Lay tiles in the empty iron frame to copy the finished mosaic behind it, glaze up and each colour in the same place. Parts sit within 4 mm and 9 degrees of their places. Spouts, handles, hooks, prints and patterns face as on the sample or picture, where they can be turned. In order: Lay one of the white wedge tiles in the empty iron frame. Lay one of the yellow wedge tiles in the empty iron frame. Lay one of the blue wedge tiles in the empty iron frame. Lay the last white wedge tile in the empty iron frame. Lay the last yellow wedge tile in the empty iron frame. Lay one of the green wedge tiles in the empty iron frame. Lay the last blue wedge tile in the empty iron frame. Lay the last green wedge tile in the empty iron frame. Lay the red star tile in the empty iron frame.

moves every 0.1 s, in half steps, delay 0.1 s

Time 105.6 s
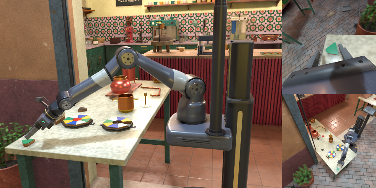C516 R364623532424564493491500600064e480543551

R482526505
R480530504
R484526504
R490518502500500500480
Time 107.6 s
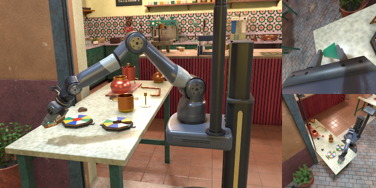C516 R385614543439579507530515594047e491526554

R569490529492534484500
R569492529492534486500
R571494528495536487500
R571494528496536489500
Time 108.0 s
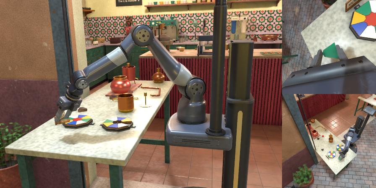C516 R400613549451586516555516582047e498518555

R571496528498536490500
R572496530498536490500
R572496530499536492500
R572498530501538491500
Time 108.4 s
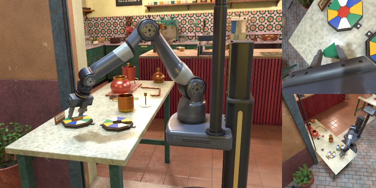C516 R416612555463589526576513563047e504513556

R571500528503538492500
R569502529506536493500
R569502529506536493500
R571502528509536495500
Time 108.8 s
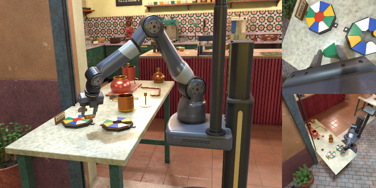C516 R431613560477590537592507539047e509509556

R572504530511536496500
R569506529511536496500
R569506529513536495500
R569508529516534496500
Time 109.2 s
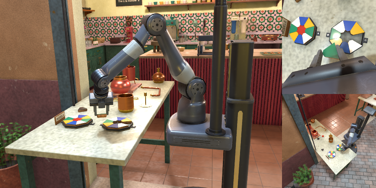C516 R446614567492587549599502513047e512508556

R569512529518532497500
R568512527520530496500
R567516528524530495500
R564518527524528495500
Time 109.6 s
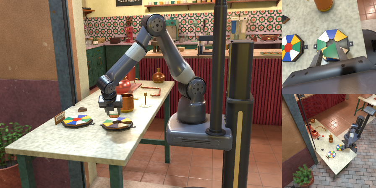C516 R462617572507579561599500489047e512508554

R554520524524524495500
R546518519522518496500
R530514512516512496500
R518510508508506499500
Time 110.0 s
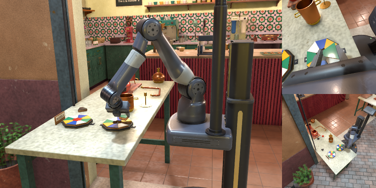C516 R472621577520567572596500473047e506512551

R508506505
R503502503502500499500
hold
hold
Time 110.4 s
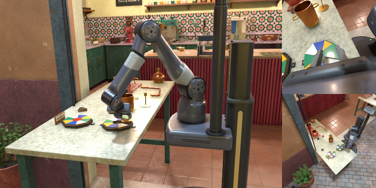C516 R474622577522564573596500471047e505514550

hold
R504506500
R506514500
R506518500
R504520500
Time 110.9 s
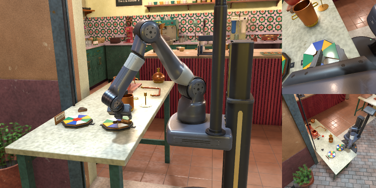C516 R474624577522564573596500471047e504515549

R503520501
R501518502
R501514502500500500500
R503512501
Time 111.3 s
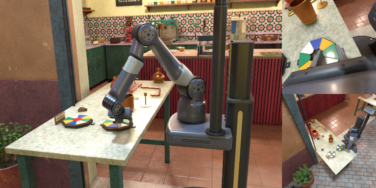C516 R475628577522564574596500471047e501518548

R503508501
hold
hold
hold
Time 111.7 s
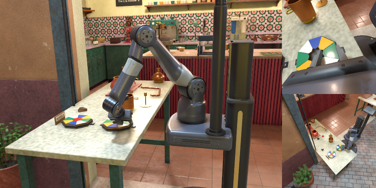C516 R475630577522564574596500471047e500519547

R503498501500500500510
hold
hold
hold
R501494502500500500518
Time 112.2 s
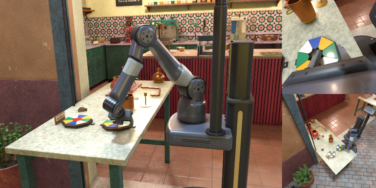C516 R475630577522564574596500471057e500519547

R501484502
R501466504497498503500
R501450508495496508500
R502438521491490514500
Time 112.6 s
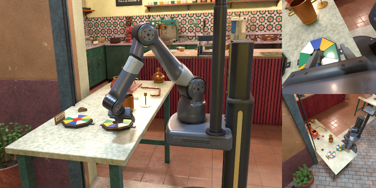C516 R475626577521565573596501472075e503516549

R503434535485482517500
R504440550483474517500
R502448559485470517500
R503456568487470516500
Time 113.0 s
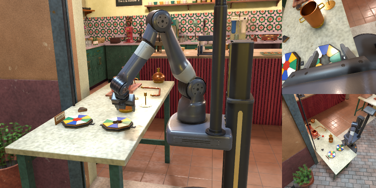C516 R475613585503573568598510484075e521502558

R503460580489468517500
R503466591493468516500
R502472600497468514500
R503478606502470512500
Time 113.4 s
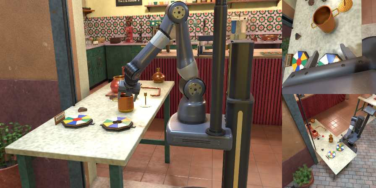C516 R476605602479577560597522506075e542495569

R503482608505470509500
R503488608508470503500
R501492609509470501500
R500498611509470501500
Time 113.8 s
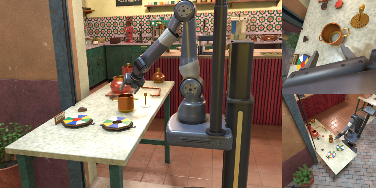C516 R477601625461574555592527530075e551494573

R500502611511468500500
R503506606510466498500
R502508604510464498500
R502510600510464498500
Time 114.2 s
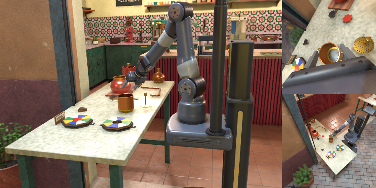C516 R477601649448571548581523553075e546495583

R503514591508464499500
R502516583509464501500
R502518577511464500500
R500522573511464500500
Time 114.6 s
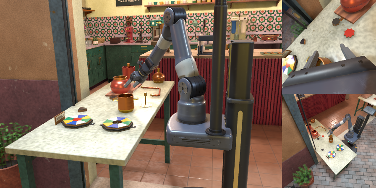C516 R478605669437569536563518576075e541500601

R500524566509464501500
R502526561510464503500
R503528557511466502500
R503534552511466502500
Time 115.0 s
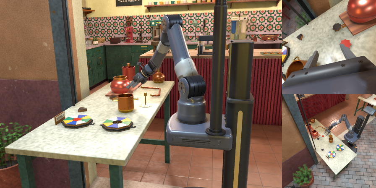C516 R478610685429566522539511591075e540509618

R501536547510464503500
R501536542510466503500
R502534532509470501500
R502528521507476502500
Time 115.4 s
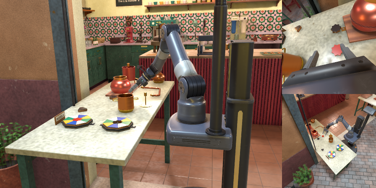C516 R479618696424564507513504599075e540522633

R500518511504484500500
R500510506503492501500
hold
R502500499500500500500
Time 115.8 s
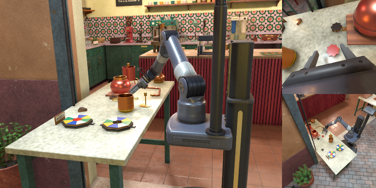C516 R479623699423564499499500600075e540529640

hold
hold
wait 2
R499500496
hold
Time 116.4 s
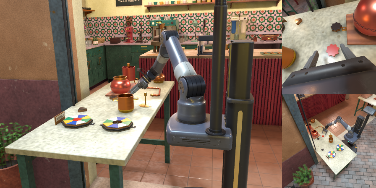C516 R479623699423564499499501600075e540529640

hold
R499498498
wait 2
R497506503
R492516507502500499500
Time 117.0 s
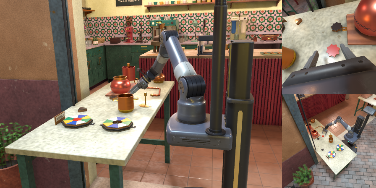C516 R478623699423564499499500600075e539529640

R486526508
R483530507
R484526504
R489518500
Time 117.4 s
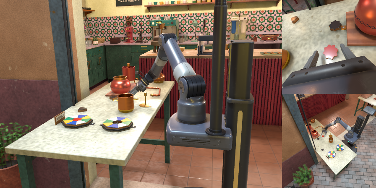C516 R475629701423564499499500600075e537533642

R495508498
R499502498
hold
R502500499500500500479
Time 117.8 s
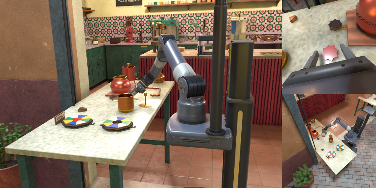C516 R474631701423564499499500600075e536535643

hold
R499500498
hold
hold
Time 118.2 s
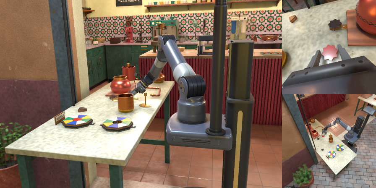C516 R474631701423564499499500600057e536536643

hold
R500490500
R501476497
R500454496504500500500
R500436489507500502500
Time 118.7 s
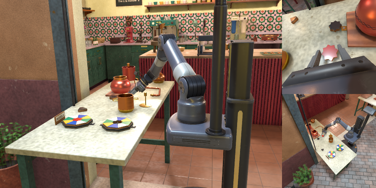C516 R474628701423564499499500600057e536534643

R498422473510496503500
R495414455510494503500
R494418434508492503500
R494428419508488503500
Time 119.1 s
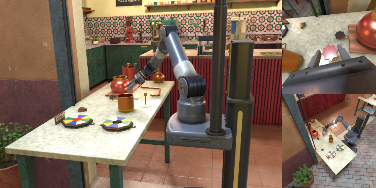C516 R473611694422563502496492600057e538522633

R492442409505488502500
R492454402505486502500
R492464396505486502500
R491470394503486501500
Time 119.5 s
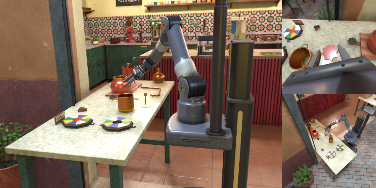C516 R471599674421562498487487598057e540509618

R490478392501482502500
R490484392501482502500
R492490391503482501500
R492494391502480499500
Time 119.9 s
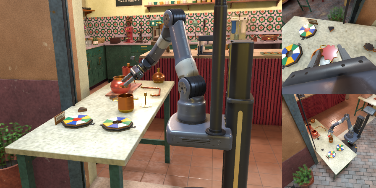C516 R469595650422561489476485596057e542502604

R492500390500478500500
R492506391500478500500
R490512392498476501500
R490516392497474499500
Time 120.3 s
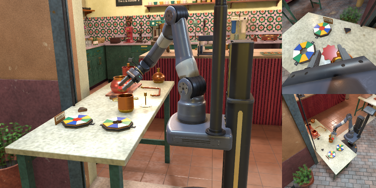C516 R466596625424562477460485590057e543498593

R493522393497474497500
R494528395497472497500
R493538398494472496500
R491546400493472494500
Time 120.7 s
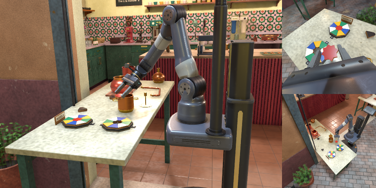C516 R464602602432562461442487581057e540497589

R493552410493472494500
R496558422493474492500
R497556441494480490500
R497550458495486491500
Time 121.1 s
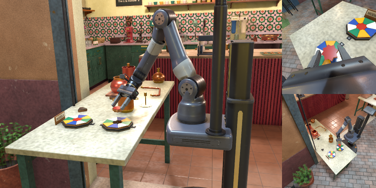C516 R462614583445564446427495568057e528502592

R500536477496492495500
R500522489499496496500
R502510495499498498500
hold
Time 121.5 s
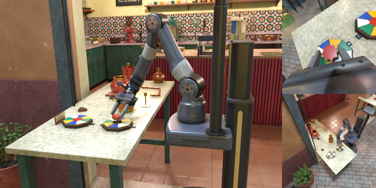C516 R461621578451565441423500564057e519506594

hold
hold
hold
R501500502
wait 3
R499506503
R498514505
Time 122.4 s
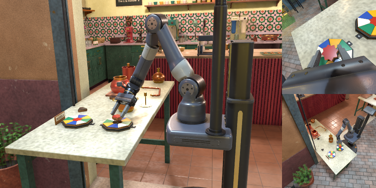C516 R462622578451564441423500564057e518507595

R500520504
R499520503
R500520500
R500516500
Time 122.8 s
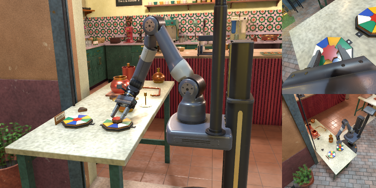C516 R461626579451564441423500564057e515509597

R502514499
R503510501
R501506502
R500504500
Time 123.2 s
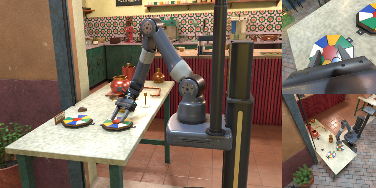C516 R461629579451564441423500564057e512512599

R500504500
hold
hold
R500500500500500500500
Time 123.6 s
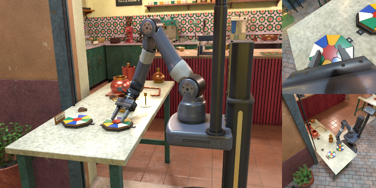C516 R461629579451564441423500563057e512512599

hold
hold
hold
hold
hold
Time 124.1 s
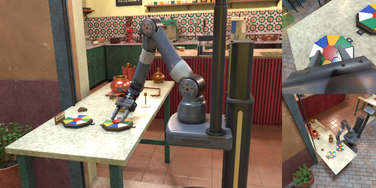C516 R461629579451564441423500563057e512512599

hold
hold
hold
R500500500500500500510
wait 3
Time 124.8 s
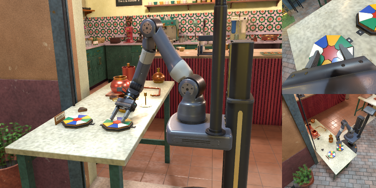C516 R461629579451564441423500563067e512512599

R502496499
R502490499502500499500
R503476501501500497500
R506456504
